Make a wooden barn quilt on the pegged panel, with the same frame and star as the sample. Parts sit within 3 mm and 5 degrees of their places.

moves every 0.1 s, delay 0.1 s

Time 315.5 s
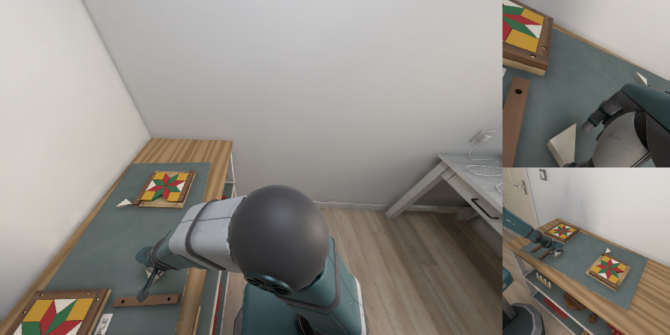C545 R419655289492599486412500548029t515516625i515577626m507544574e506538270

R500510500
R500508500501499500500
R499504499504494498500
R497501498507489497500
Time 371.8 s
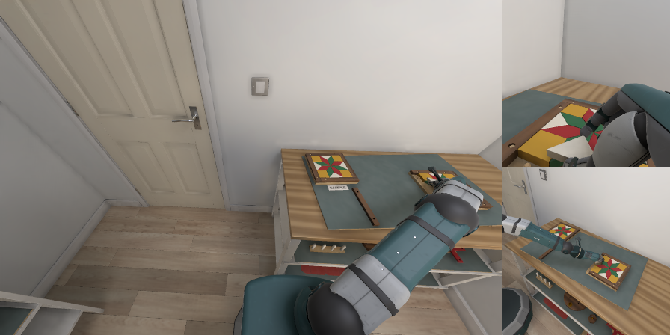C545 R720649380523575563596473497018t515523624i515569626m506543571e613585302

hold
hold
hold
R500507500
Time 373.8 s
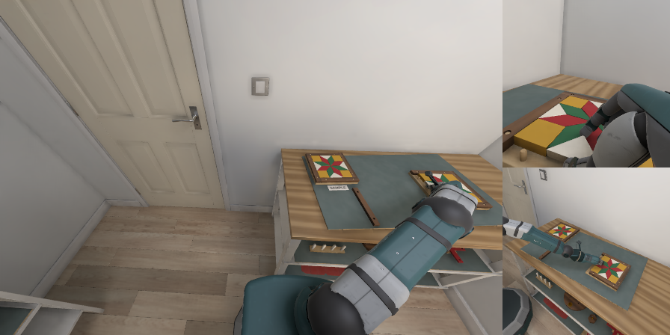C545 R721654380523574563596472497018t515523624i515569626m506543571e614589302

Rt500496500i500505500m500500501
Rt500495500i500507500
Rt500497500m500500502
Ri500502500
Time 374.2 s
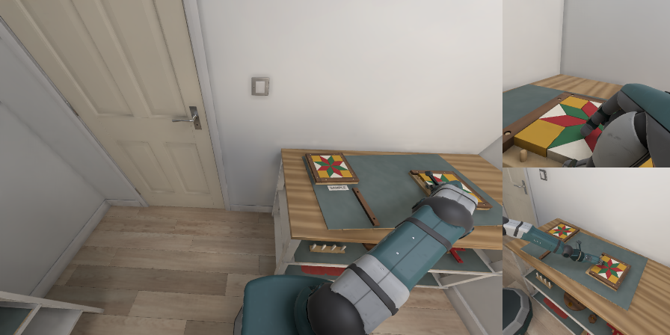C545 R721654380523574563596472497024t515519625i515573626m506543572e614589302

Rm500500502
R500495500
R500486500
R500481493497501504500t500501500
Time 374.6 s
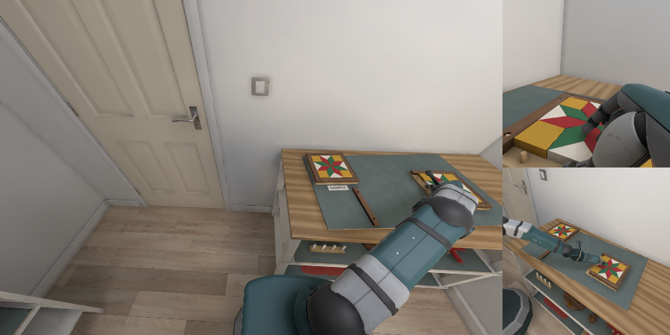C545 R721653380523574563596472497027t515518625i515576626m506543574e614588302

R500481480492502512500
R501489471488503518500
R501502468487503520500
R500509476489502516500
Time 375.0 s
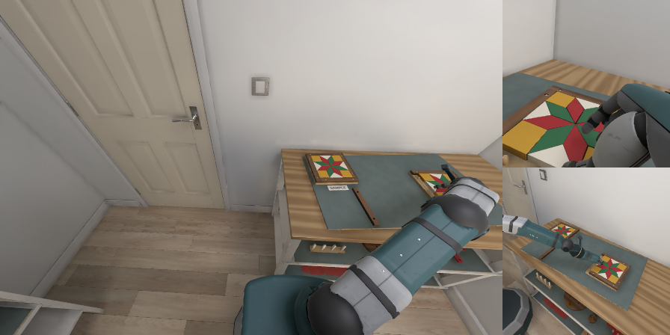C545 R721647371511584553599489496026t515519625i515576626m506543574e613583299

R500506487
R499501496498500502500
hold
hold
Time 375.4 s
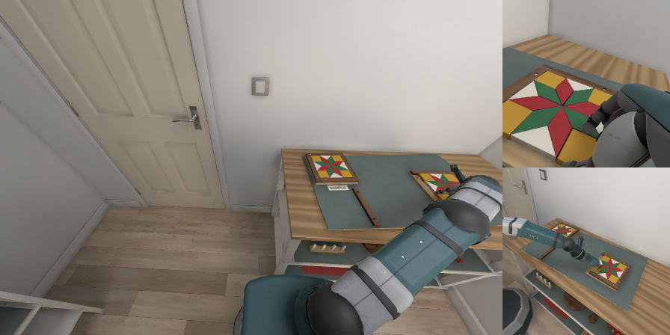C545 R720650366502589546600500496026t515519625i515576626m506543574e615585298

hold
hold
R483494503500498500500t500503499i500495499
R464489505500497500500m500500498
R447488505500496500500m500501500
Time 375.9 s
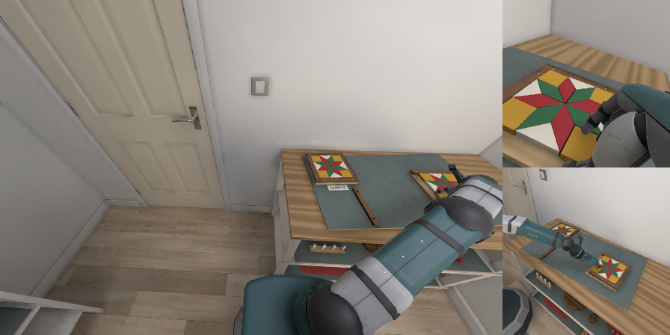C545 R716649367501589546600500497023t515520624i515573626m506543574e613582297

R441495504500496500500t500501500i500498500m500500499
R438499503500495500500t500500501i500501500m500500502
R436500502500495501500
R435500500500495501500
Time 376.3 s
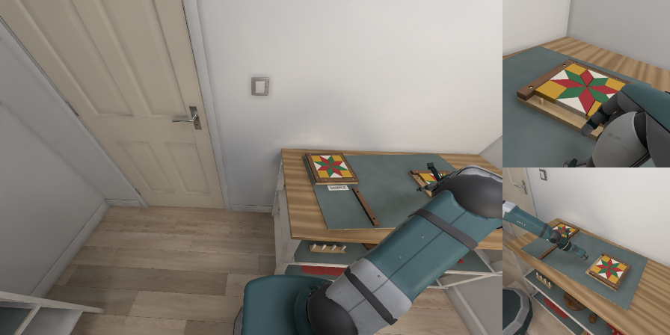C545 R689646367499588547600499504021t515521624i515572625m506543574e598558295

R436500498500495501500
R437500495500495500500
R436500493500494501500
R437500491500494501500
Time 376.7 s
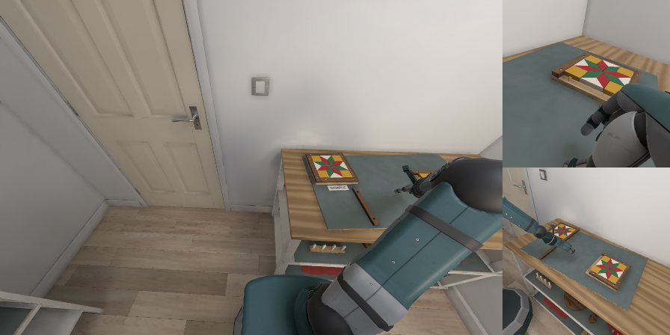C545 R663646365495588548599499512022t515522625i515572625m506543574e585545291

R437501489500494501500
R438503487500494501500
R441507485500495501500
R453519487500496501500
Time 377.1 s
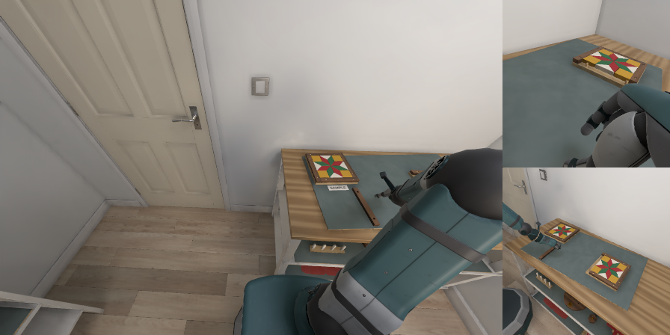C545 R638647358491588548598499519022t515522625i515572625m506543574e573537285

R467528491500497501500
R483522497
R493509500500499500500
hold
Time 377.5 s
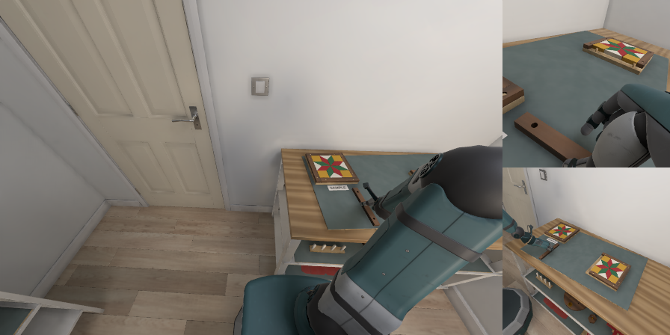C545 R629655356490587547598500522022t515522625i515572625m506543574e572538286

hold
hold
hold
R500507500t500506500i500496500
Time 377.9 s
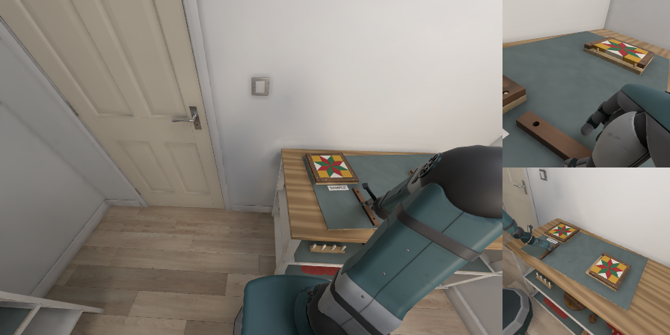C545 R629655356490587547598500522022t515522625i515572625m506543574e572538286

R501513500
R501511501t500506499i500496500
Rt500505500i500496500
R500500500t500505500i500496500
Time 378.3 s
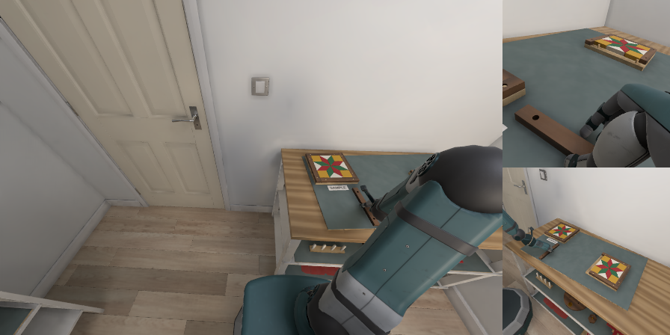C545 R629659356490587547598500522014t515527624i515569625m506543574e575540289

Ri500496500
Rt500499500i500496500
Rt500503499i500497499m500500499
Rt500504499i500497499m500500497
R500497500t500507498i500497499
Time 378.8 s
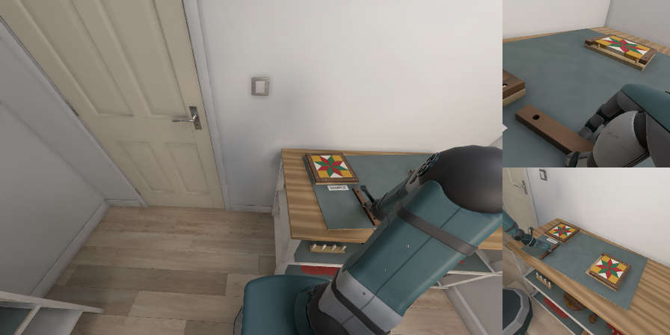C545 R629659356490587547598500522010t515529625i515565625m506543574e575540289

R500481500t500506499m500500497
R501468500499500500500m500500497
R508478502497498499500t501504499i501496499m500500497
R515501505495497499500
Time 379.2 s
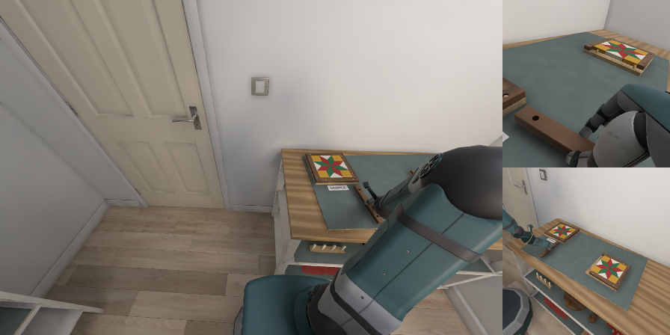C545 R630651356490588547597500522009t515531624i515566625m506544570e571536284

R513521504495497499500
R506526501
R500518499500500500500
R500507499
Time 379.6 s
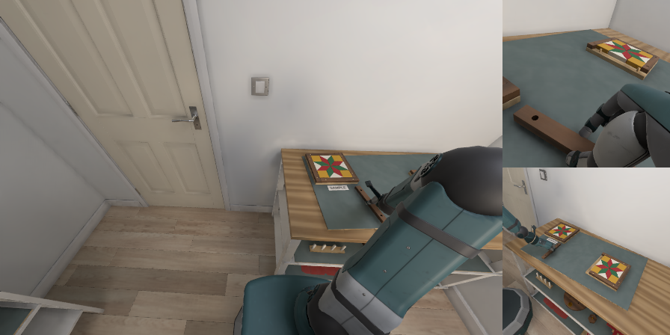C545 R634657357489590542597500526009t515531624i516566625m506544569e575540288

R500501499
hold
Rt500503499i500497499
Rt500501500i500499500
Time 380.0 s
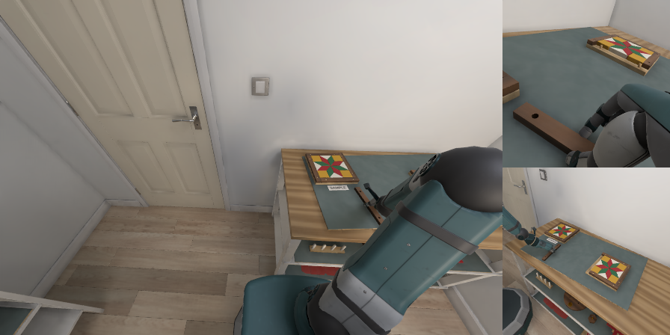C545 R634659357489590542597500525009t515531624i516566625m506544569e576541289

Rt500499500i500501500
Rt500497500i500503500
Rt500495500i500505500
Rt500492500i500507500m500500502
Ri499503500
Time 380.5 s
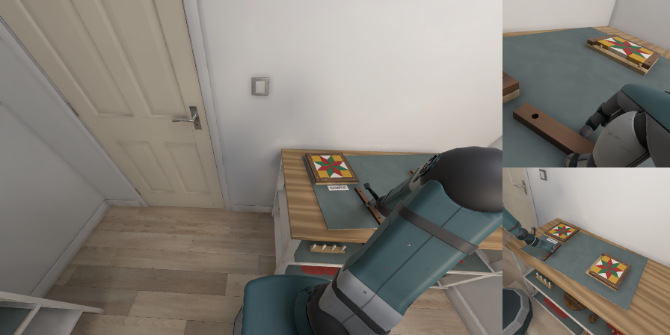C545 R634659357489590542597500525015t515527624i516570625m506544569e576541289

Rm500500504
R500498500m500500504
R500493500m500500502
R500487500m500500502
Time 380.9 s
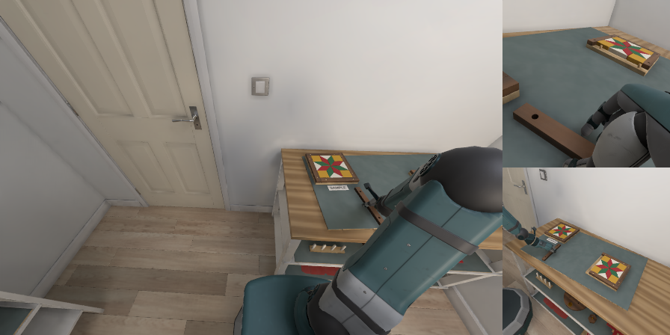C545 R634658357489590542597500525021t515521624i515572625m506543573e576540289

R500487499504504501500
R500491499508507502500
R499500498510509502500
R499505498510508501500
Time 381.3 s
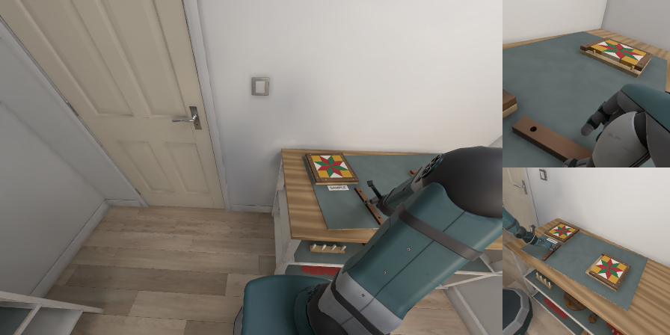C545 R634654357491587549598500519021t515521624i515572625m507543574e574539287

R499505499507505501500
hold
R500500500
hold
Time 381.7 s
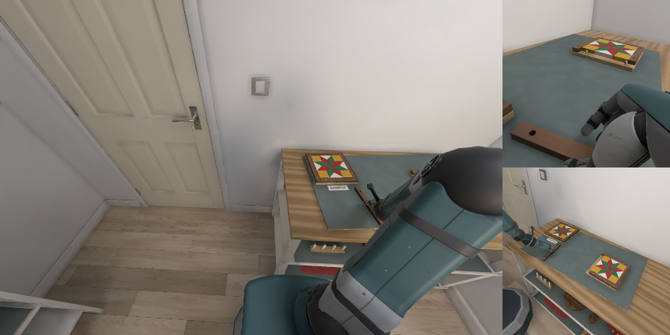C545 R633655357493582556599500513021t515521624i515572625m507543574e575540288

R501501500t500505500i500496500
R501507500
R501512500499500500500t500505500i500496500
R501511500t500504500i500495500
Rt500504500
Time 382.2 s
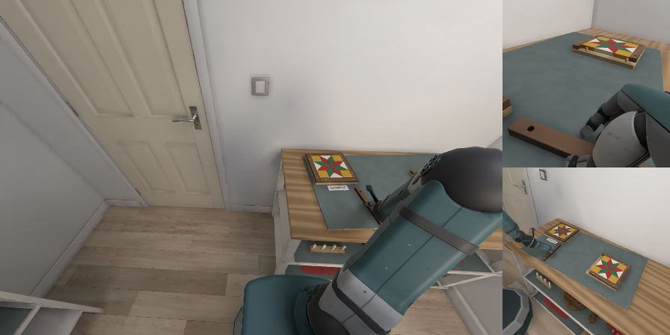C545 R634659357493583556599500513015t515526624i515568625m507543574e577541289

Rt500504500i500495500
Rt500504500i500495500
Rt500501500i500499500
Rt501503499i501496499m500500498
Ri501497499m500500497
R500498500t501506499i501495499
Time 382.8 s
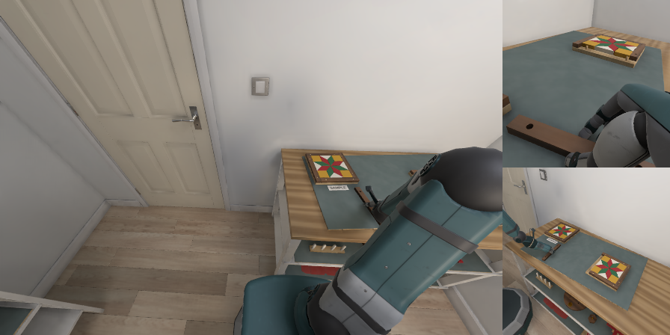C545 R634659357493583555599500513010t515529624i515564625m507543573e577541290

R500485500t500506499m500500497
R500473500t500505499m500500497
R500474499i500495499
R502483501
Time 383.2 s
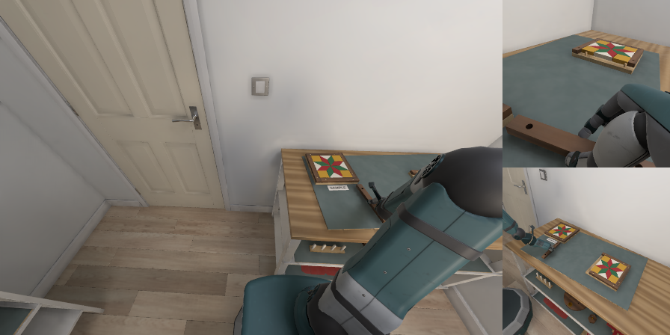C545 R634651357493583556599500513009t515530624i515564626m507543569e573538286

R516488508500501499500
R532488515501502499500
R546491519501503498500
R554496521501503498500
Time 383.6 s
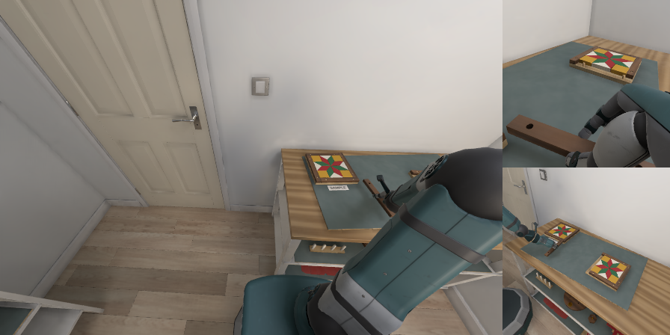C545 R645647362495583556599499510009t515530624i515564626m507543569e576540287

R558499520501504497500
R560500518501504497500
R561500515501504497500
R562500514501504497500
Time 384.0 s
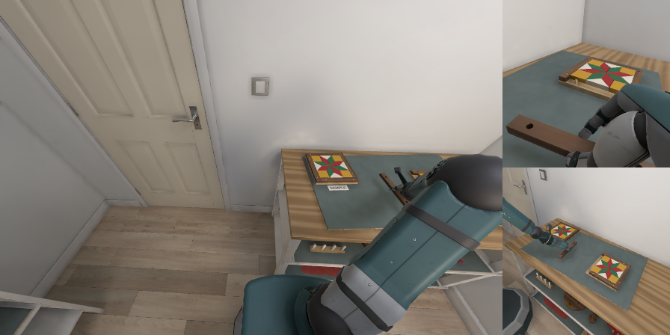C545 R666646369500582557600496506009t515530624i515564626m507543569e585547292

R562500512501504497500
R562500510500503497500
R563500507500503497500
R562501506500504497500
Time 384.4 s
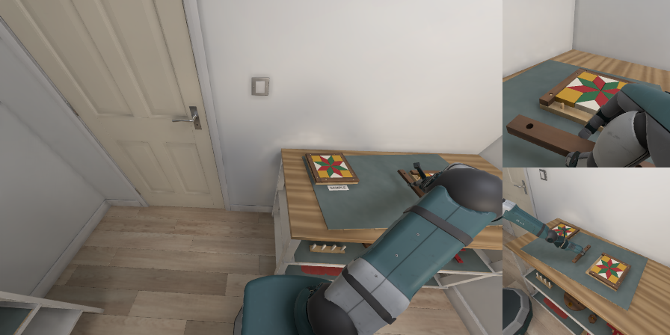C545 R691646375505582557600493502009t515530624i515564626m507543569e598559297

R557505504501504497500
R548508502
R529508500500502498500
R511506499
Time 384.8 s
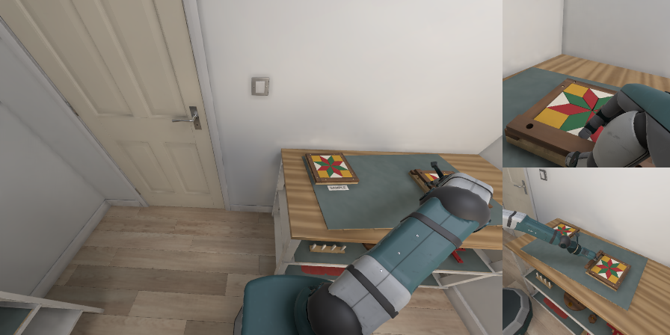C545 R713649377509582557599490497009t515530624i515564626m507543569e609576300

R502503499
hold
hold
hold
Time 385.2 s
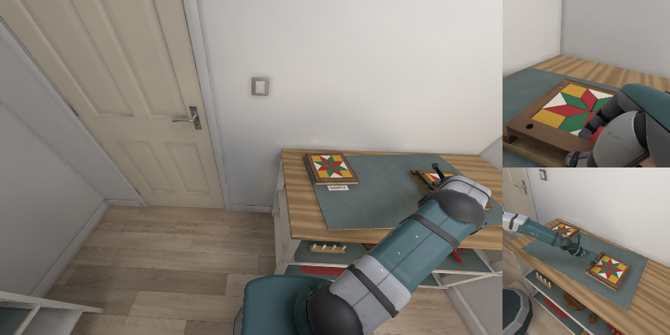C545 R714650377510582557599490497009t515530624i515564626m507543569e611580301

hold
R500497500
R498494501
R487492507501500503500
R476494514501500506500
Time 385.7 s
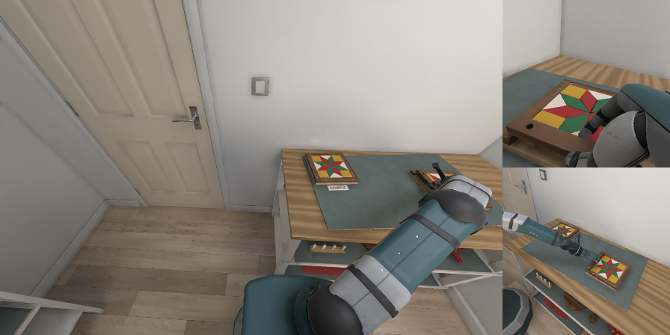C545 R713648377510582557599490497009t515530624i515564626m507543569e610578301

R472506517501500507500
R476522514501500507500
R486530509
R495528504
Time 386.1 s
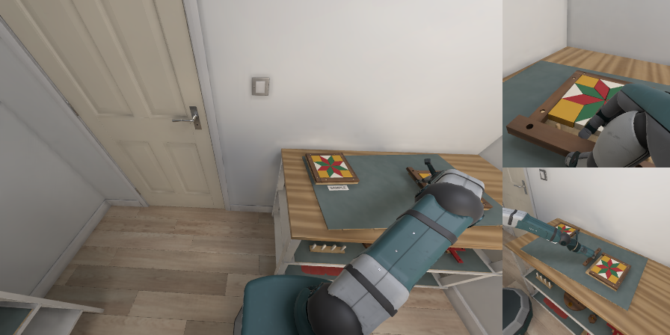C545 R703653383502581558600499497009t515530624i515564626m507543569e607578304

R499517501
hold
hold
R500500500
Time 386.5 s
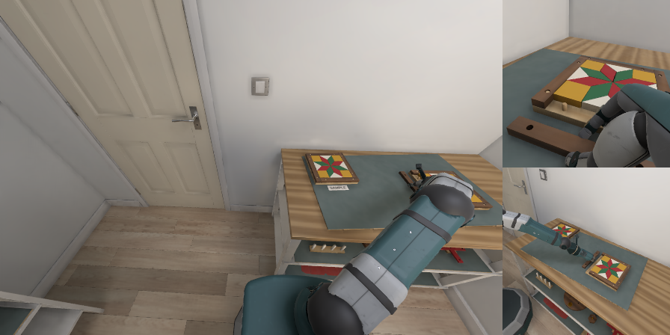C545 R702659384502581558600500497009t515530624i515564626m507543569e608580304

Rt500503499i501496499
Rt500501500i500499500
Rt500499500i500501500
Rt500497500i500504500
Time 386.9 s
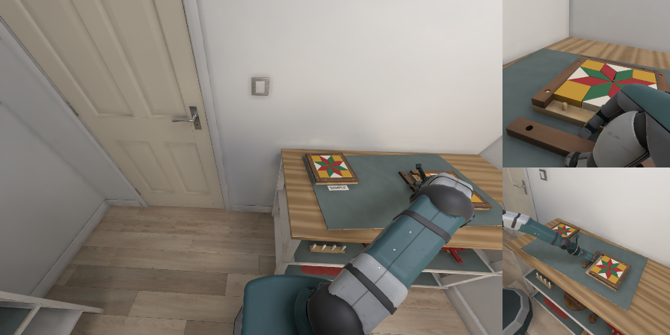C545 R702659384502581558600500497010t515529625i515565626m507543569e608580304

Rt500495500i500505500
Rt500492500i500508500m500500502
Rt500494500i500506500
Rt500497500i500503500m500500504
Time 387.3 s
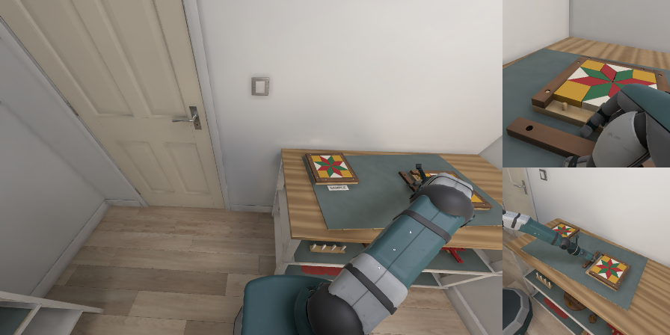C545 R702659384502581558600500497019t515523625i515571626m507543570e608580304

Rm500500504
hold
R500499500
R500493500
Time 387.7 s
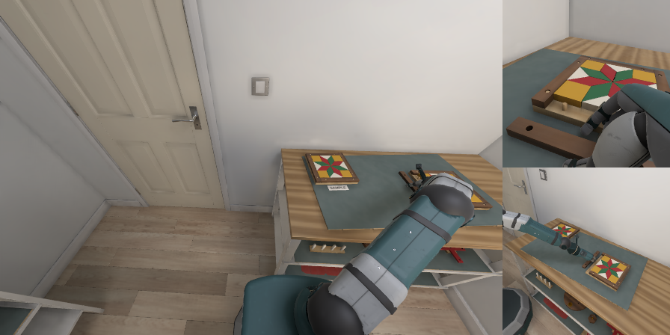C545 R702659384502581558600500497022t515521625i515573626m507543574e608580304

R500487500
R500489500499499500500
R500495500498499500500
R500500500498499501500
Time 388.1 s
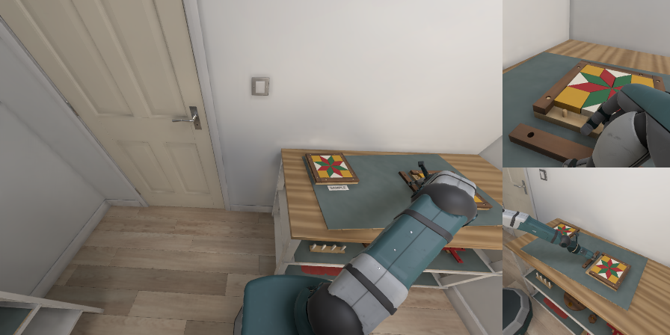C545 R703655384502582558600500498022t515521625i515573626m507543574e608578304

hold
hold
hold
R500506500t500506500i500493500
R500512500500499499500
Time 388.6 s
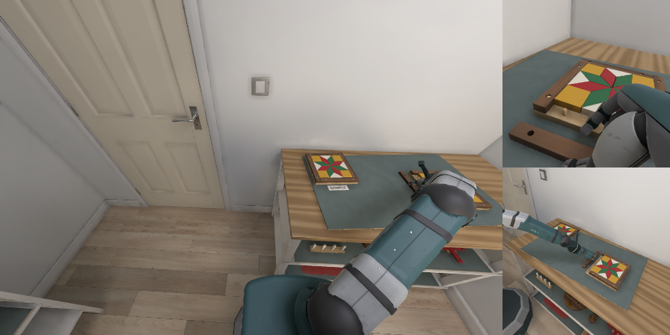C545 R702656384501582557600500498022t515521625i515573626m507543574e608579304

R500511500t500506500i500493500
R500505500500500500500t500505500i500493500
Rt500505500i500493500
Rt500505500
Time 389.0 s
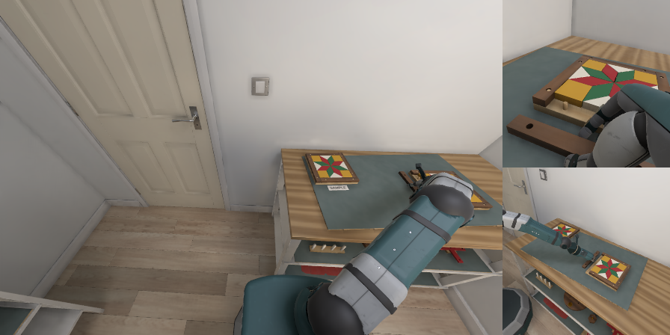C545 R702659384501583556600500499012t515528625i515565626m507543574e608580305

Rt501503499i501495498
R500498500t500504498i501495498m500500497
R500485500
R500472500m500500497
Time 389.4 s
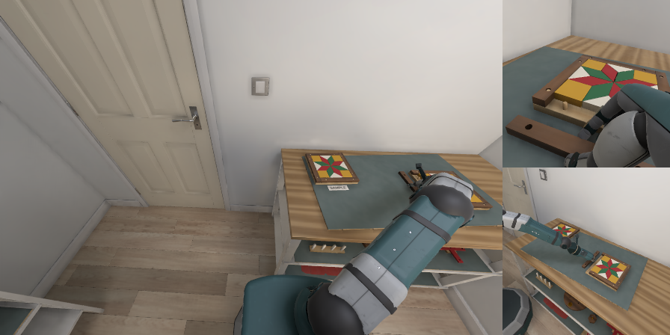C545 R702659384501583556600500498010t515528625i515563626m507543574e608580304

R499473500m500500497
R502483499
R511488494500500497500
R520488488501501494500
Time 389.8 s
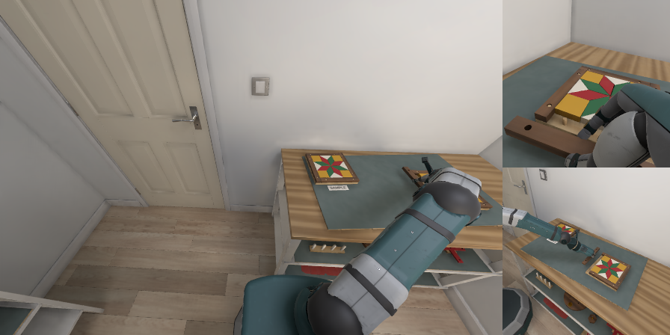C545 R703650383501583556600500498010t515528624i515562626m507544570e607576303

R525495483501501493500
R525505484500501493500
R517509489
R507507495
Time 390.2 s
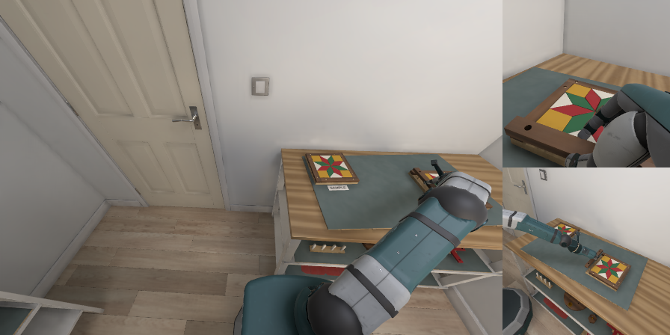C545 R713648377510582557599490497010t515528624i515562626m507543569e610579301

R501503499
hold
hold
hold
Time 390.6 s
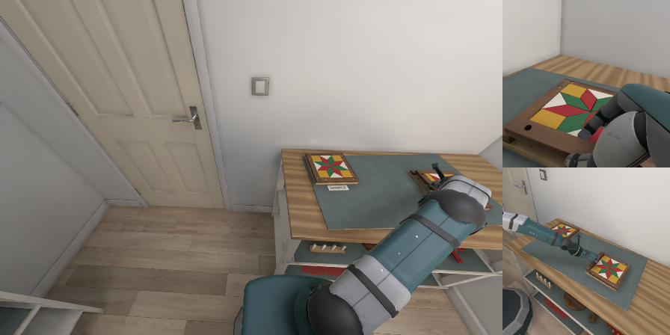C545 R714650377510582557599490497010t515528624i515562626m507543569e611580301

R499497500
R497494501
R487492508502501503500
R476494515503501506500
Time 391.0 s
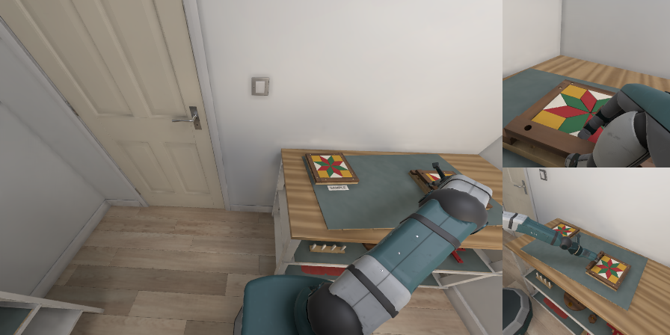C545 R712648378509581558600491496010t515528624i515562626m507543569e609578301

R472507517503501507500
R477522513502501506500
R487530508501500504500
R495528504t501504500m500500499
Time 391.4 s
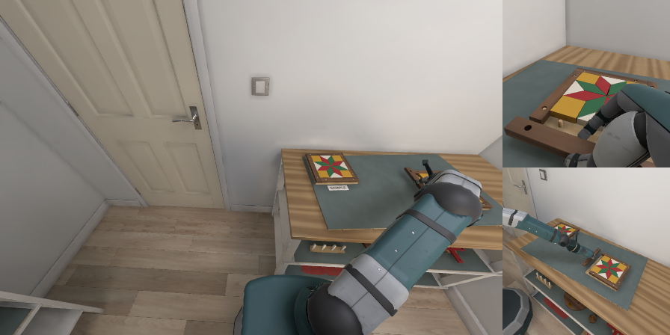C545 R703653383504580560600499495010t515528624i515562626m507543569e607576303

R499517501
hold
R500500500
hold
Rt501504499i500497499
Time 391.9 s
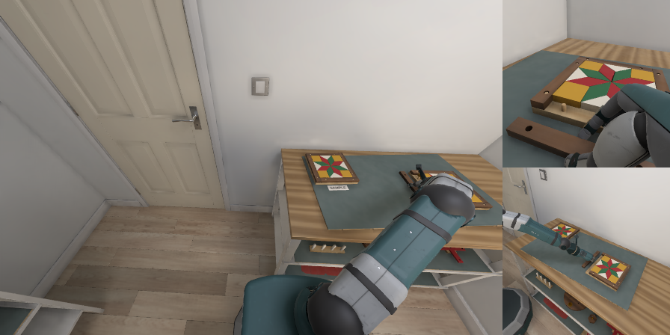C545 R702659384503580560600500495011t515528625i515562626m507544568e608580304

Rt500501500i500499500
Rt500499500i500501500
Rt500496500i500503500
Rt500495500i500505500
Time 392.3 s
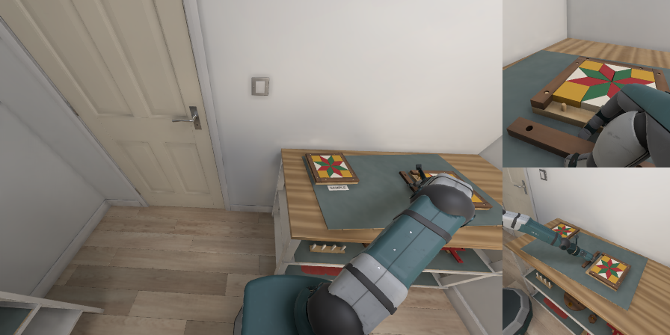C545 R702659384503580560600500495012t515527625i515564626m507544568e608580304

Rt500492500i500510500m500500502
Rt500496500i500508500m500499503
Ri500504500m499500505
hold
